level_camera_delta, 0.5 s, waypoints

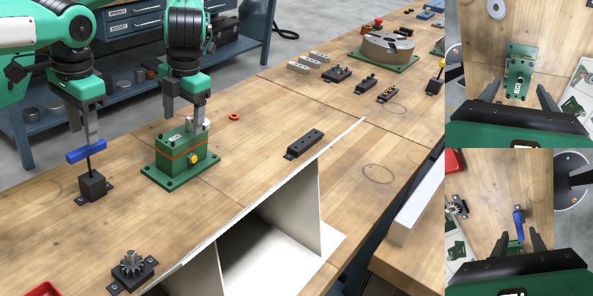R -232 419 611, 0 100 0, -75 0 66, 45. L -54 452 724, 0 100 0, 75 0 -66, 80. Camera 580, 4 58 81, 100 -7 0

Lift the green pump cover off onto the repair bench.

R500500500500500500500 L500540500500500500500
